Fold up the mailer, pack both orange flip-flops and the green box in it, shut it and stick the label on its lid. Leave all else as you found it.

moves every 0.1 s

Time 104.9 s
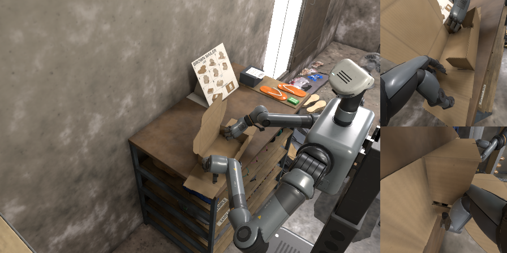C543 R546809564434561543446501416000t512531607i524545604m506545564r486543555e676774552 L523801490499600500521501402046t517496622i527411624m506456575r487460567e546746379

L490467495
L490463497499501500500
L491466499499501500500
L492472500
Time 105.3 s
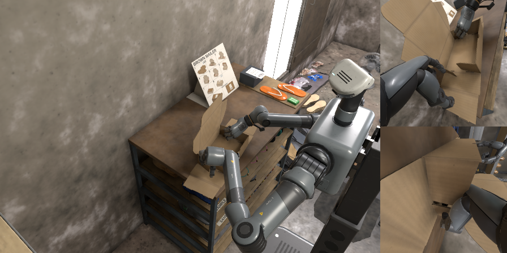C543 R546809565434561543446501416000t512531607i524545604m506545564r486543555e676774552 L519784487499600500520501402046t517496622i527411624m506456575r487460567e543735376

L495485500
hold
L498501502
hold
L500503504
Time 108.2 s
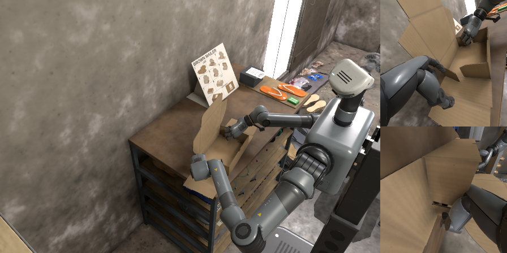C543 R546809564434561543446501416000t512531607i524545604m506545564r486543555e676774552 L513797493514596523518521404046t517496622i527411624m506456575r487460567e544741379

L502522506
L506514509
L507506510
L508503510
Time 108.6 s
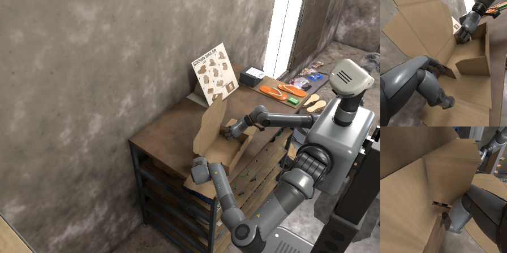C543 R546809564434561543446501416000t512531607i524545604m506545564r486543555e676774552 L515803496514596524519521404046t517496622i527411624m506456575r487460567e545746381

L508501510500500500500
L507501509
L505502507i500498500
L502502504
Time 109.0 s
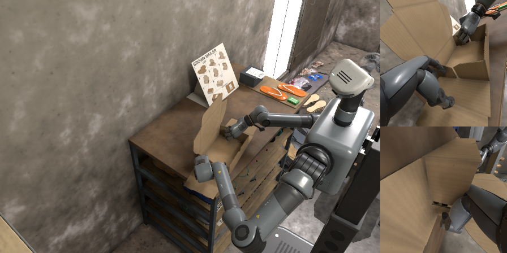C543 R546809565434561543446501416000t512531607i524545604m506545564r486543555e676774552 L517803498513596524519522404044t517496622i527415624m506456575r487460567e545748382

L500501500i500495499
L498497497i500494499
L497486497
L497476497499500500500i500499500
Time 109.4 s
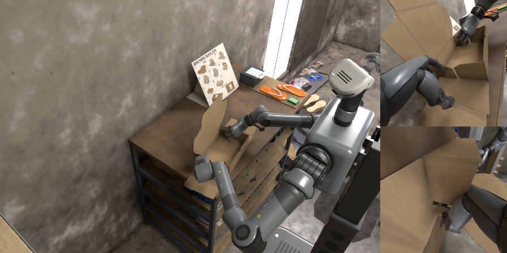C543 R546809565434561543446501416000t512531607i524545604m506545564r486543555e676774552 L517800497514596524519522404047t517496622i528409623m506456575r487460567e545745380

L502472492495498502500i500501500
L508472487491496504500
L512473484488495506500i500502500
L513476482487495506500
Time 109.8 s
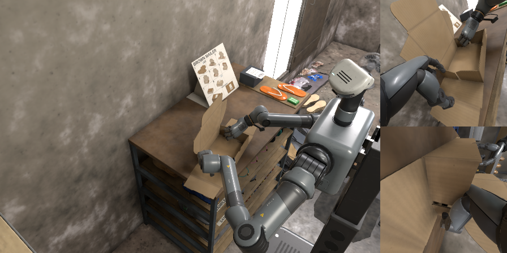C543 R546809565434561543446501416000t512531607i524545604m506545564r486543555e676774552 L521787490507599514523512403046t517496622i528410623m506456575r487460567e545736375

L511480484489495505500
L509484488491496504500
L505491494494498502500
hold
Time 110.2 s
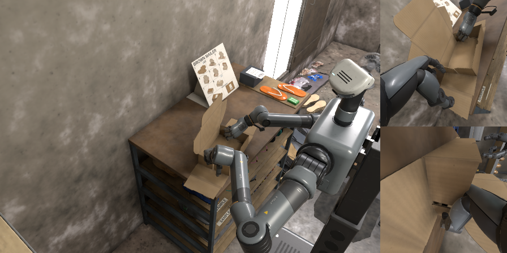C543 R546809565434561543446501416000t512531607i524545604m506545564r486543555e676774552 L525780484500600501528501404046t517496622i527411623m506456575r487460567e545728372

hold
hold
Li500499501m500500501
Lt500504501i500495501m500499511r500501505
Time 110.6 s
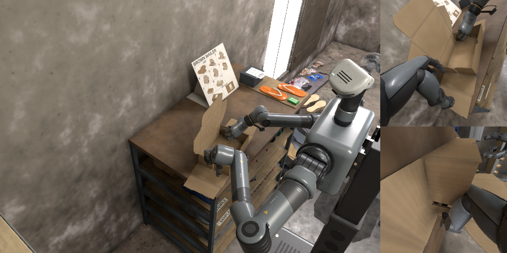C543 R546809565434561543446501416000t512531607i524545604m506545564r486543555e676774552 L525780484500600500528500404046t517496622i527410624m506456575r487460567e545728372

Lt500510501i501492502m500488532r500499524
Lt501513501i501487500m500460546r499473549
Lt501512499i501488499m500441537r496446549
Lm500448518r495436529
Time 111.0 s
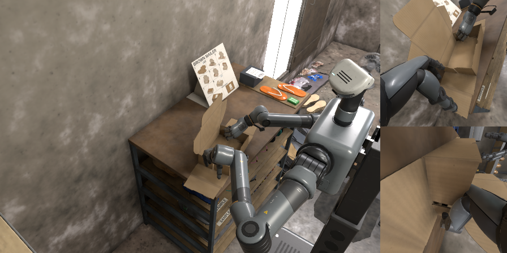C543 R546809565434561543446501416000t512531607i524545604m506545564r486543555e676774552 L525780484500600500528500404083t517509623i529397624m506423622r486439615e545728372

Lt500504499m500476502
Lm500490499r498483498
Lr499493498
Lr500497499
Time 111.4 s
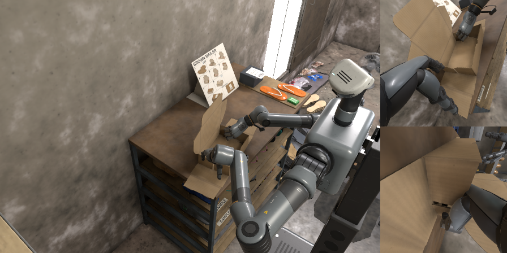C543 R546809565434561543446501416000t512531607i524545604m506545564r486543555e676774552 L525780484500600500528501404096t517513622i529394624m506394625r482395621e545728372

L496501501501504500500t500495502i500505501m500508500r500504500
R502516501 L493501498504512499500t500489502i499510501m500512500r501512500
L490502496506517499500t500489502i499512501m500512500r501512500
L487502495508520499500t500489500i499512500m500512500r501511500
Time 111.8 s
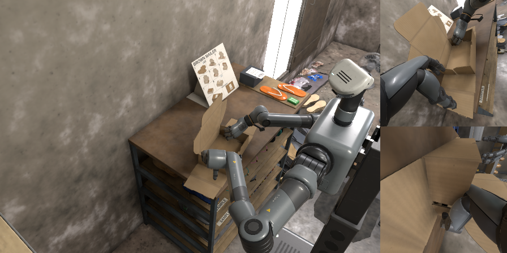C543 R546809565434561543446501416000t512531608i524545604m506545564r486543556e676774552 L523780482501600507509507401080t517503624i528406625m506406625r483405621e546723370

L487502494509522498500t500489500i499512500m500512500r501512500
L486501494509522498500t500490500i499511500m500512500r501512500
L485502493510522498500t499488500i499510500m500506500r501511500
L484503490511522498500t500490500i500505500m500505500r500505500
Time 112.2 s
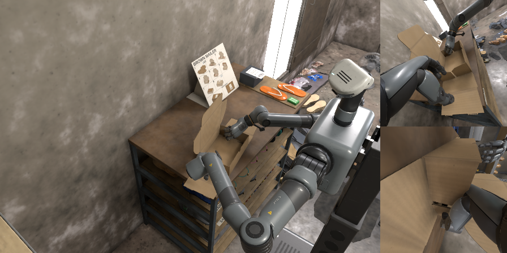C543 R546809565434561543446501416000t512531608i524545604m506545564r486543556e676774552 L517780478508597521477522405055t517490624i527419625m506418625r484419621e546725370

L483506487513521497500t500497500i500504500m500504500r500503500
L481509484514518496500t500497500
L480513481514514495500i500503500m500501500
L479516478514509494500t500489499i499507499m500503499r500501500
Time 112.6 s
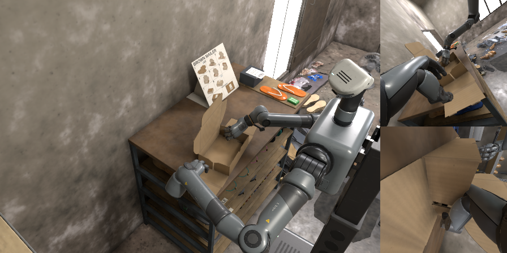C543 R546809565434561543446501416000t512531608i524545604m506545564r486543556e676774552 L509784471521590539457544421047t517486624i526422625m506421625r485421621e548740374

L480517478512504494500t500499500i500501500m500501500
L482516480510502494500i500498500
R502516502497500502500 L487513486507501495500m500499500
R503516502493500504500 L493510495504500497500m500499500
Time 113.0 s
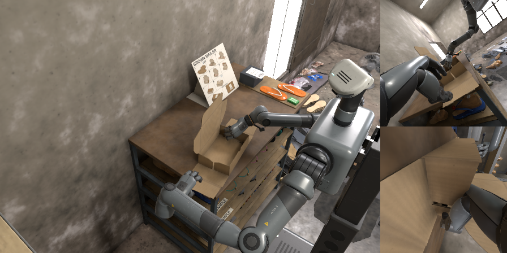C543 R546809565433561542446498416000t512531608i524545604m506545564r486543556e676773553 L503789463529581551459558430046t517485624i526422625m506422624r485421621e549749379

R503516503490500506500 L498511502502500498500
R504517504489500506500 L500515504501500499500
R504518504490500506500 L501519505502500499500
R503518503491500506500 L501522506502500498500
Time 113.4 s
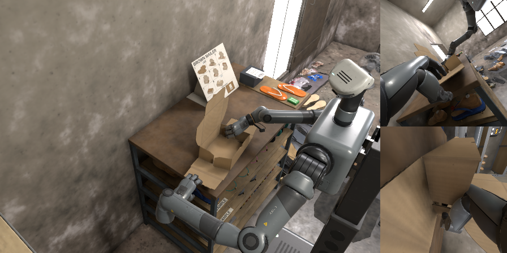C543 R546808566428561533446482418000t512531608i524545604m506545564r486544556e678770556 L504796464530579554461562432047t517485624i526422625m506421624r485421621e549753381

R503518503492500505500 L501523507502500498500
R503519503493500504500 L501521508502500499500
L505516514e500506506
R502518500498499501500 L511510525499500500500e501504503
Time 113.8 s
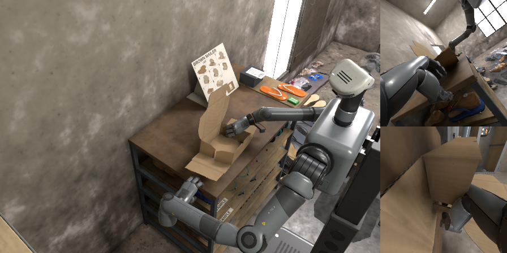C543 R547808566426560530447474419000t512532608i524546604m506545564r486543556e679768559 L505803467532577556461564434047t517485624i526422625m506421624r485421621e550757385

R502519499500499499500 L515505532498499501500e502504502
R502519499505500497500 L518503536497500501500
R501519497511499494500 L517502534
R500520496517499490500 L513501529
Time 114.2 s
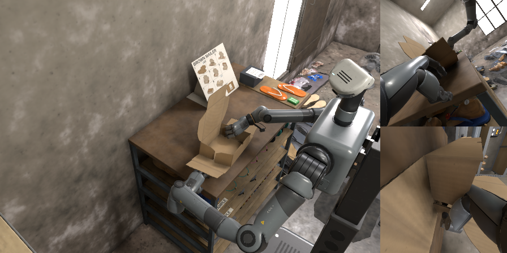C543 R547809566428561534447484417000t512532608i524547605m506545564r486543556e679768558 L513805480531579553461562432046t517485624i526422625m506422624r485421621e550759387

R500519496522499487500 L510500523
R499520495526500485500 L507500517
R499520496529500485500t507520489e484520477 L504500512
R500520497529500486500e484516480 L502499509501500500500m500498500
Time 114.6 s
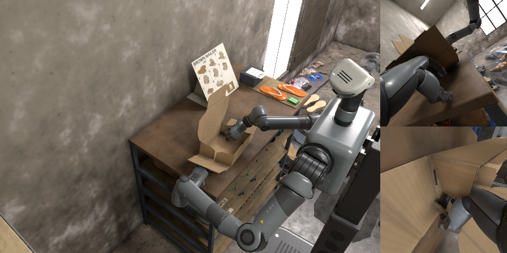C543 R546809565441556558449530419003t516527611i524548606m506545564r486543556e673774553 L518805488531578554461562432045t517485624i526422625m506425624r485421621e551761389

R500520498524499489500e488512484 L502498509502500499500
R501522501515499494500e496508488 L503497511m500495501
L504498511501500499500m500496500
hold
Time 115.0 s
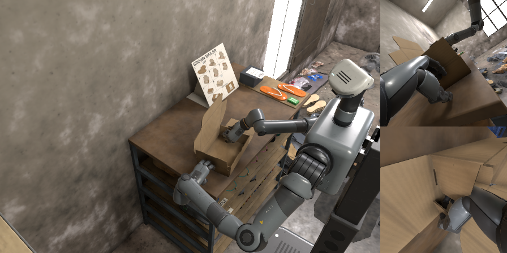C543 R546810564446553565453545424002t516528610i524547604m506545564r486543556e668776551 L519803492532576556462564434046t517485624i526422625m506422625r485421621e551762390

hold
hold
R503517504505498504500 L498502502
R503516505506498505500 L497502502m500498501
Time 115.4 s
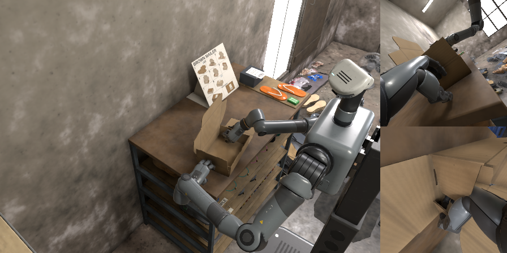C543 R546809565446552565453545424002t516528610i524547604m506545564r486543556e668776551 L519803492532576556462565434047t517485624i526422625m506420624r485421621e551762390

hold
R503517504505498504500
Lm500499500
Lm500499500
Lm500500499
Lm500501500
R503516504 L502498507
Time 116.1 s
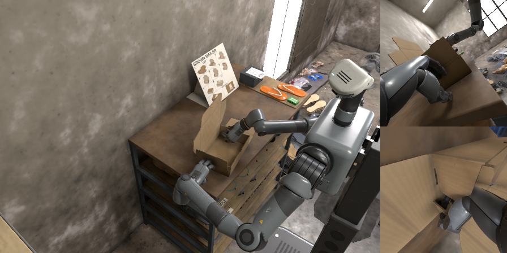C543 R546809565446552566453546425002t516528610i524547603m506545564r486543556e668776551 L519803492532576556462565434047t517485624i526422625m506422624r485421621e551763391

R502516504 L506494515498500501500
L507487517497500502500e494493498
L504478514495500502500m500498500
R502516504 L501474511494500503500m500497500
